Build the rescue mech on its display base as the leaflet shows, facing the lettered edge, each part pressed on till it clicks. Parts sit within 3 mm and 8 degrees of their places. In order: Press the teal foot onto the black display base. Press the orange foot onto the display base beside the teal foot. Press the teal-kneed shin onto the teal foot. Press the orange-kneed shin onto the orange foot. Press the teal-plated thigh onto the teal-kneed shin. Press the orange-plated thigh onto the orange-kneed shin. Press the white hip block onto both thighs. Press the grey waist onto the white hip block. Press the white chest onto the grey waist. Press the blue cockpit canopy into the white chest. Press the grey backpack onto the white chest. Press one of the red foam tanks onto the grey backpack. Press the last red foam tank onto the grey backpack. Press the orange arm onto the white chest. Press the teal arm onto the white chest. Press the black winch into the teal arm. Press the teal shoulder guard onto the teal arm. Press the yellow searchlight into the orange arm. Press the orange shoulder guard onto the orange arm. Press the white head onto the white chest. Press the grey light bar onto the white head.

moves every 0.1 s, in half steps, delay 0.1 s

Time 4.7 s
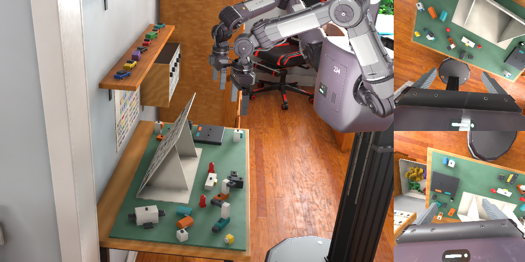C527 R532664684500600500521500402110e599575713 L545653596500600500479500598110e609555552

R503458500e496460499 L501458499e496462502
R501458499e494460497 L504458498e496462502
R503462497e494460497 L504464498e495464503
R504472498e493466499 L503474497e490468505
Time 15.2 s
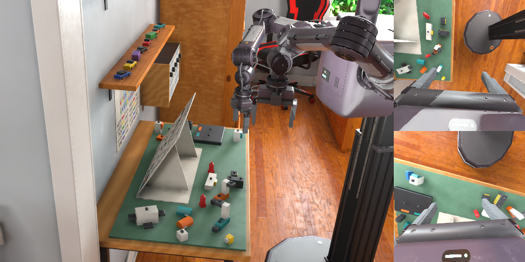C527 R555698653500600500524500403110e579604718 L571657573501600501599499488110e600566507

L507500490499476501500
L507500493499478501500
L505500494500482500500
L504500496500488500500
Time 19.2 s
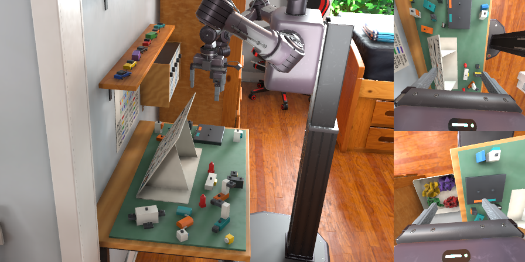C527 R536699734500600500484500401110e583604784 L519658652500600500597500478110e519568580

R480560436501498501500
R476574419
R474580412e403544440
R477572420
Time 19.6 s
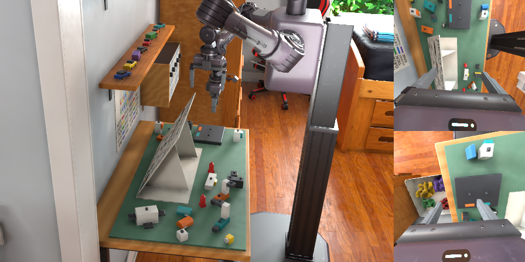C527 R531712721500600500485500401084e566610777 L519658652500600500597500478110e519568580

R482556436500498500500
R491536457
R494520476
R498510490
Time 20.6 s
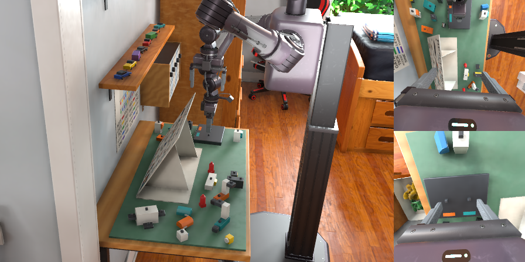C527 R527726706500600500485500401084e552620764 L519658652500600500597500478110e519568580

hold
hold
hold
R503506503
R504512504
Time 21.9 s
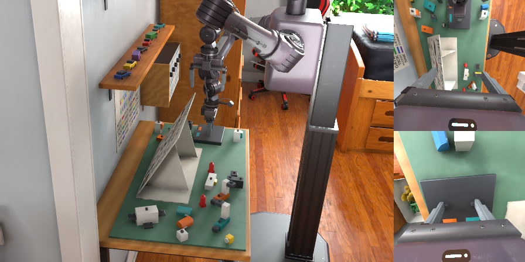C527 R527733707500600500485500401074e553623764 L519658652500600500597500478110e519568580

hold
R501498501500500500495
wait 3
R506498500
R511498499e497494500
R523498499
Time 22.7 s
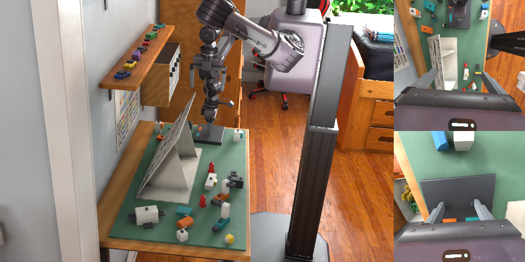C527 R527733707499600500484500401072e553623764 L519658652500600500597500478110e519568580

R535498497500498497500
R542500495
R541500496
R534500495
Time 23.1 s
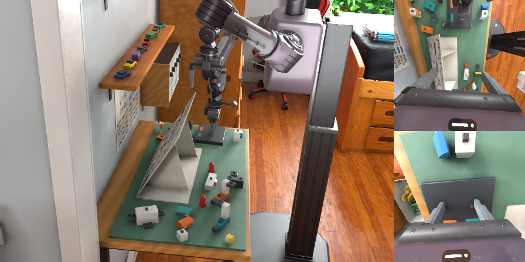C527 R531733707499600500485500401071e553623765 L519658652500600500597500478110e519568580

R524500497
R518500498
R515500498500498497512
hold
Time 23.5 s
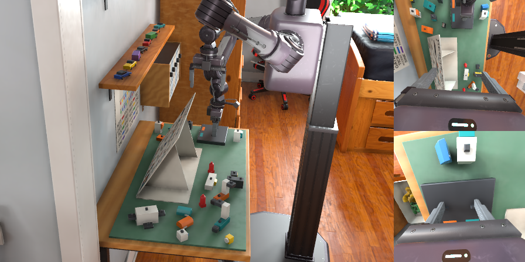C527 R533733706498600500485500401072e554623766 L519658652500600500597500478110e519568580

hold
hold
hold
hold
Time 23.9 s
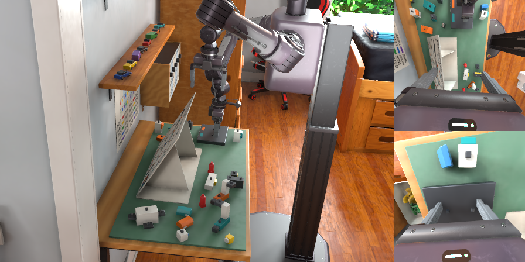C527 R535733706499600500486500401083e555623766 L519657652500600500597500478110e519568580

hold
hold
hold
R501500499
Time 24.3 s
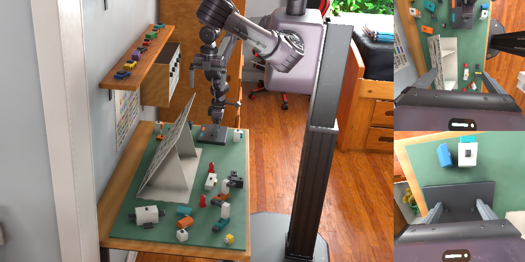C527 R535733706500600500486500401083e555623766 L519658652500600500597500478110e519568580

R500500497
hold
hold
hold
R503488500
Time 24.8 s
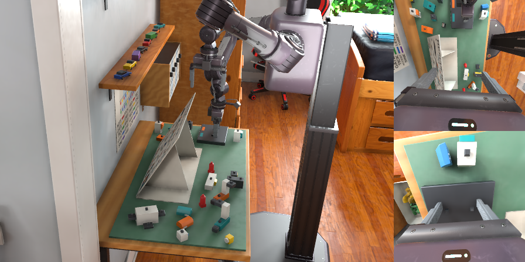C527 R535733706500600500486500401083e554624766 L519658652500600500597500478110e519568580

R500476500
R492474500
R485478502
R480488504
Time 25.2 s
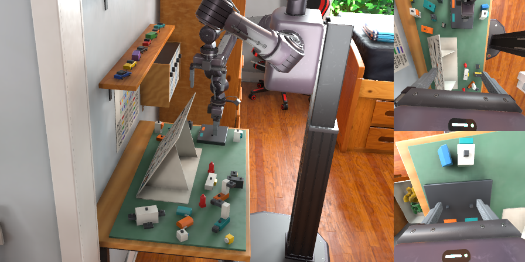C527 R534729706500600500486500401083e554622767 L519658652500600500597500478110e519568580

R482498502
R490500499
hold
hold
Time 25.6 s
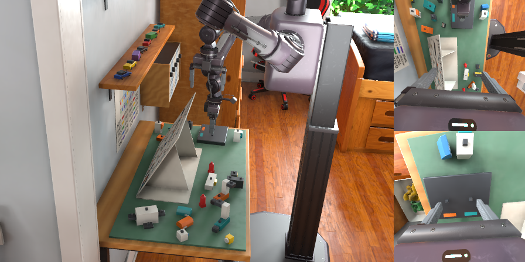C527 R530728707500600500486500401083e554621766 L519658652500600500597500478110e519568580

hold
R501500501
hold
R503504500
R506510500500502500500
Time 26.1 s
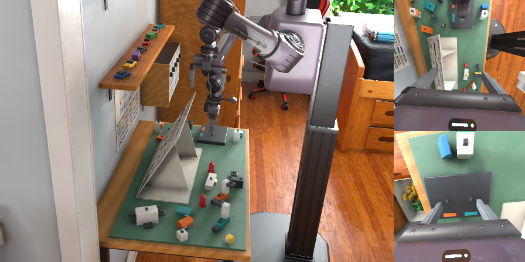C527 R530728707500600500486500401083e554621766 L519658652500600500597500478110e519568580

R506516500e495506493
R506520500500500500495e494506492
R504516498500500500500
R503510500
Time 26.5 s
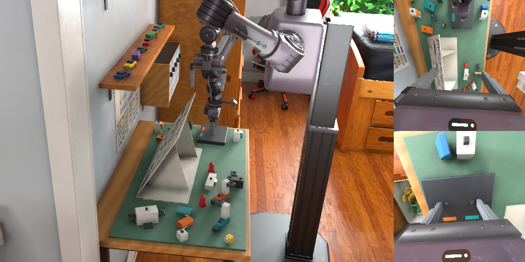C527 R531732707500600500485500401083e553622765 L519658652500600500597500478110e519568580

R501504499
R501500499500500500495
hold
R501500499500500500495
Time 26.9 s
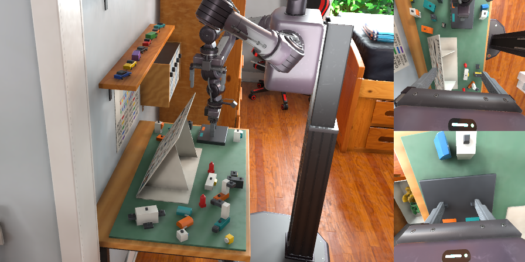C527 R531733707500600500485500401073e553623765 L519658652500600500597500478110e519568580

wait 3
R501500499500500500495
hold
hold
R504500498
R508500497
R515500495
R522500490
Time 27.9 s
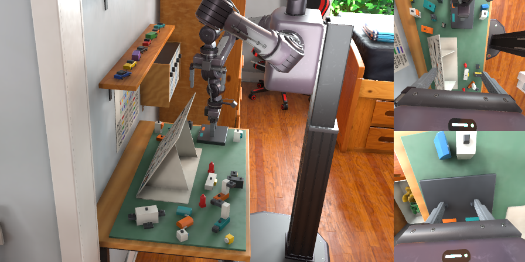C527 R531733707500600500485500401072e553623765 L519658652500600500597500478110e519568580

R525500490
R523498489
hold
R514498494500498497512
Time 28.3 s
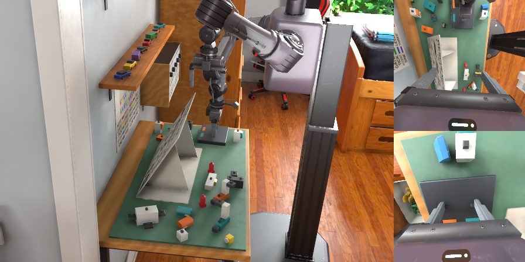C527 R533733706499600501484500401071e554624765 L519658652500600500597500478110e519568580

hold
hold
hold
hold
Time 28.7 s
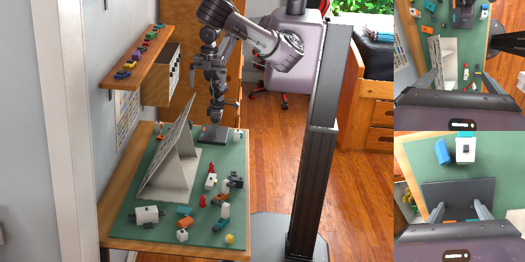C527 R534733706500600500485500401077e554624765 L519658652500600500597500478110e519568580

R501500499
hold
hold
hold
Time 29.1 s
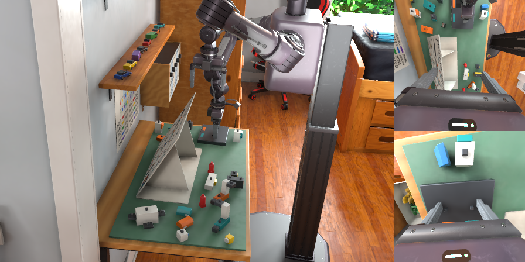C527 R534733705500600500485500401083e554624765 L519658652500600500597500478110e519568580

hold
R501498499
R501496499
R501488499
R500482500500496500500
R500482500500480500500
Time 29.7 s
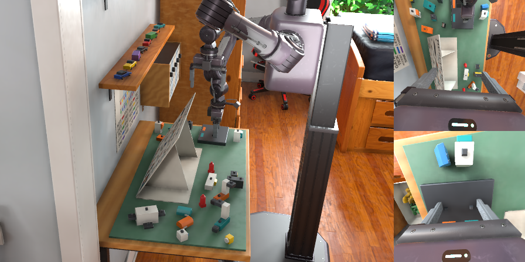C527 R534732705500600500485500401083e554623765 L519658652500600500597500478110e519568580

R497484500500464500500
R490486502500446500500e489476498
R482484502500430500462e481468491
R468484506500424500500
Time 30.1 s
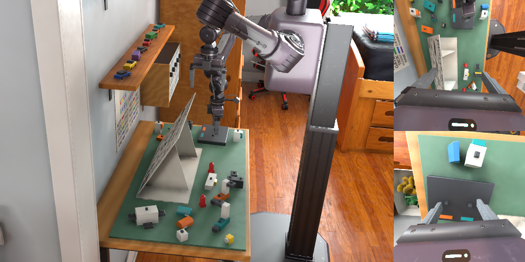C527 R534729706500600500505500400083e553620765 L519658652500600500597500478110e519568580

R455488508500424500500
R447490508500424500500
R442490510500424500500e475470477
R442490510500424500500
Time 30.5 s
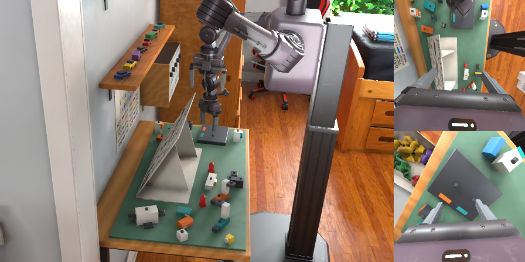C527 R524726707500600500565500424071e549614763 L519658652500600500597500478110e519568580

R445490510500422500500e485490484
R450490511500422500500e488494486
R451490512501422501500e483492480
R451490512501422501500e488496484
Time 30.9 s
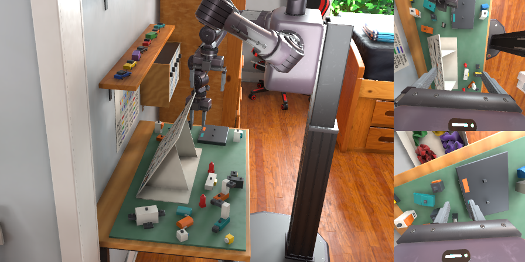C527 R511725710501600500596499473045e545610759 L519658652500600500597500478110e519568580

R451490515500422500500
R451492515500422500500
R449490518499422501500
R453496519500424500500e486498479 Le499502501
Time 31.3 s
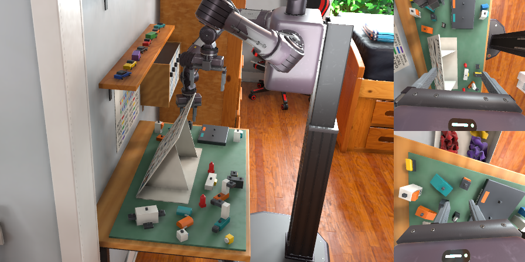C527 R500723713500600500595500532045e541607754 L519658652500600500597500478110e519568580

R457502518500430500500e486508477
R468510514500442500500e489520482
R481516510500456503500
R493518505501472501500
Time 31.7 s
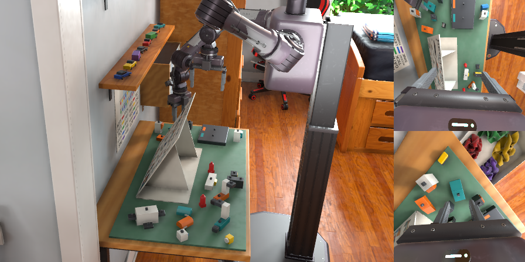C527 R490723717501600500566499575045e539608750 L519658652500600500597500478110e519568580

R496512502500484500500
R500508500500492500500
hold
hold
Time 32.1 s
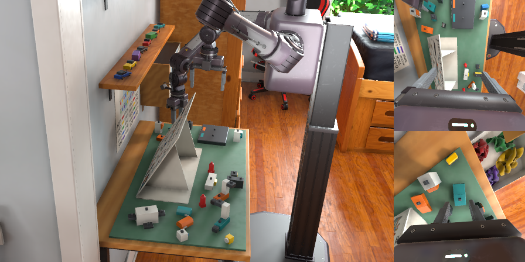C527 R488727718501600500554499584045e538610749 L519658652500600500597500478110e519568580

hold
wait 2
R504498501
hold
hold
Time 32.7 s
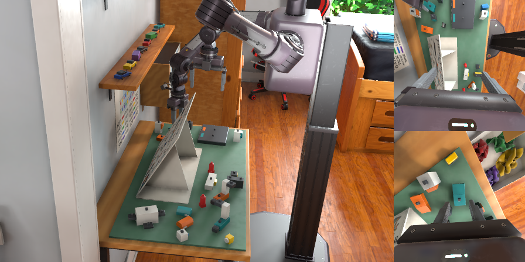C527 R489727718500600500554499584045e538610749 L519658652500600500597500478110e519568580

hold
R501504499
R501512499
R503522500
R501532501
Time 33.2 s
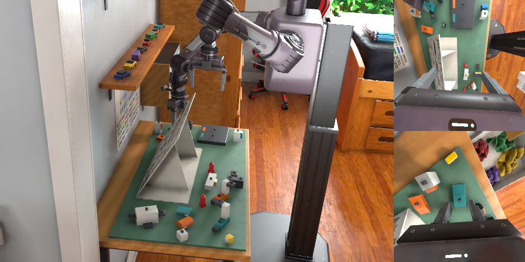C527 R489728718500600500554499584045e538611748 L519658652500600500597500478110e519568580

R501534501e501536490
R501530499499500501494e503538494
R503522500e503524494
R503512500e498518493
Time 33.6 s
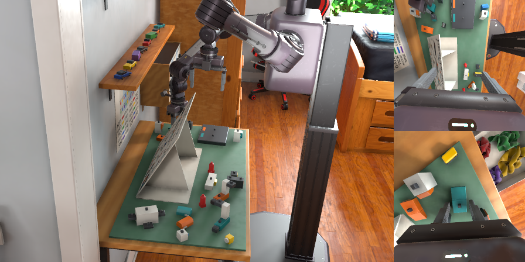C527 R489736718500600500554500584045e538617747 L519658652500600500597500478110e519568580

R501504499
R503500500500500500494
hold
R503498500500500500494
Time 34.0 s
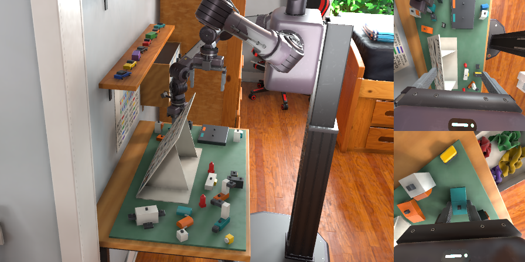C527 R489737718500600500554500584034e538619747 L519658652500600500597500478110e519568580

hold
hold
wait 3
R501484499
R504468498
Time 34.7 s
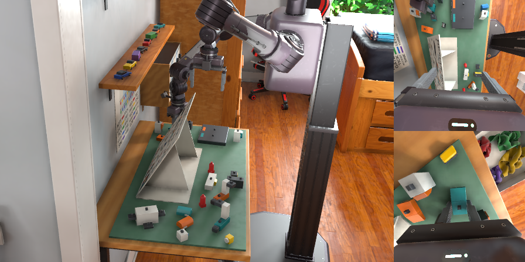C527 R489737718500600500554500584033e538619747 L519658652500600500597500478110e519568580

R517450493500494500500
R535440485500486500500
R562442473500478500500
R588454459501474499500e513464525
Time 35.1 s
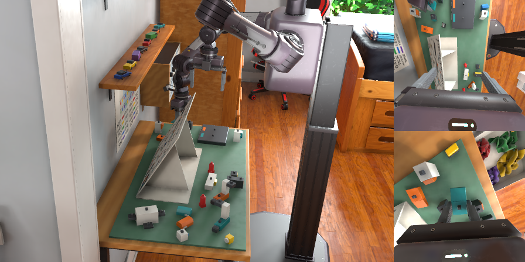C527 R494726716499600500548500588033e540612752 L519658652500600500597500478110e519568580

R605474449501472499500e512478519
R610492446500474500500e506490508
R605502449500478500500e501502501
R594510455499478499500e497510495
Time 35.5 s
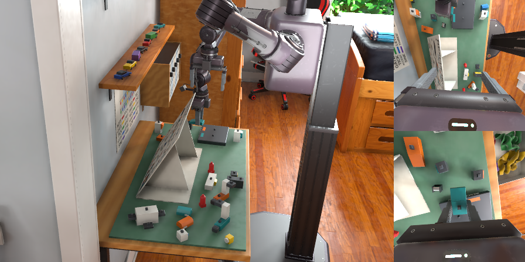C527 R517721705499600500529500596033e543606757 L519657652500600500597500478110e519568580

R573518469499482499500e497516495
R550524480500486500500e495522490
R526526489500492500500e498526496
R508522497e501524499
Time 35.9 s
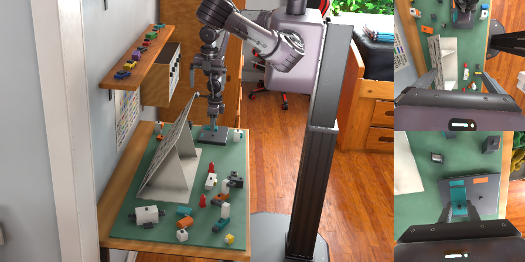C527 R531726699500600500517500599033e543610756 L519658652500600500597500478110e519568580

R500510500e503516500
R501502499500500500500
hold
hold
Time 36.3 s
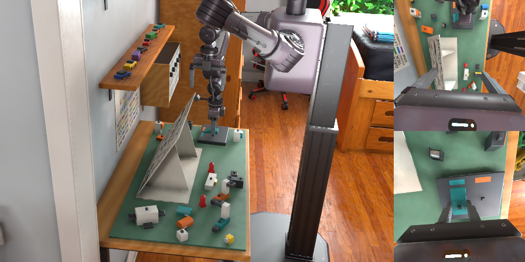C527 R531728699500600500517500599033e543613756 L519658652500600500597500478110e519568580

R501504501500498500500
R500512500
R501518499
R503518500
hold
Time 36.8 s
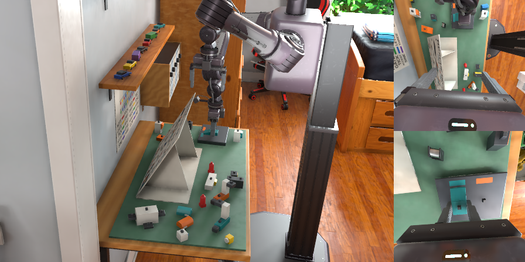C527 R531731699500600500516500599033e543615755 L519658652500600500597500478110e519568580

R501502501
hold
hold
R501508501
R501516501e504520501
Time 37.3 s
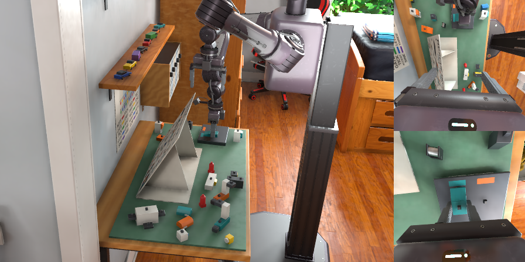C527 R531732698500600500516500599033e543616755 L519658652500600500597500478110e519568580

R501518501e507524504
R501522501e506526500
Re504522498
hold
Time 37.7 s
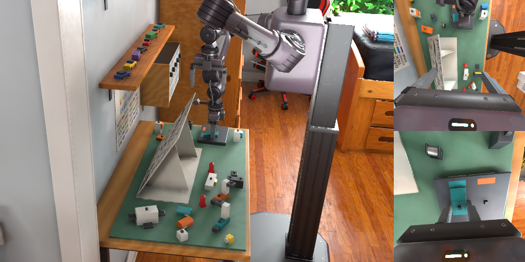C527 R531733698500600500516500599034e544618756 L519657652500600500597500478110e519568580

R501508501
R501500501
hold
R501498501
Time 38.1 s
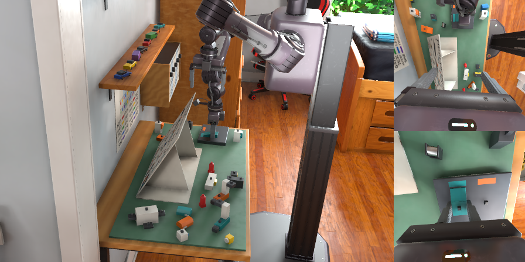C527 R531733698500600500516500599033e544619756 L519658652501600500597500478110e519568580

hold
hold
R501498501500500500512
R501496501
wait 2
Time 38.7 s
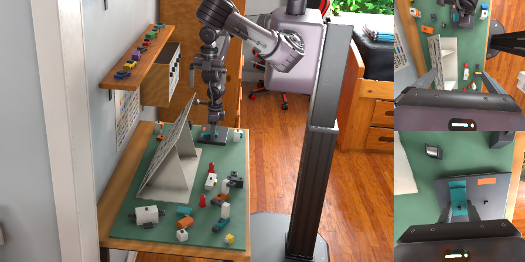C527 R531733698500600500516500599033e544619756 L519658652500600500597500478110e519568580

hold
hold
hold
R501498499
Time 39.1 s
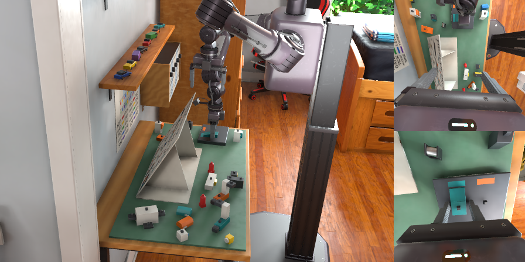C527 R531733699500600500516500599045e545619757 L519658652500600500597500478110e519568580

R501488499
R501476499
R500462500
R496452502500502500500
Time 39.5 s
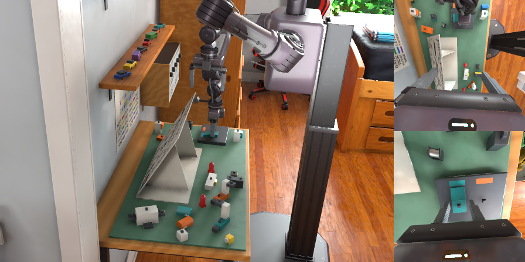C527 R531730699500600500516500599045e545617757 L519658652500600500597500478110e519568580

R473452506500506500500
R448458513500508500500
R419468521501508499500
R397480528501508499500
